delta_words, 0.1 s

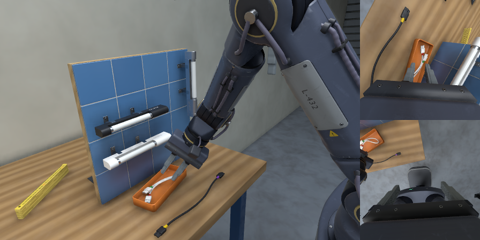R 294 114 681, 0 100 0, 77 0 64, 110. L -48 379 566, -55 83 9, -81 -56 19, 26. Camera 469, -2 36 93, 100 5 0

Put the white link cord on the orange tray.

R right 0 tipaway 0 L right 20 up 19 near 8 tipaway 0
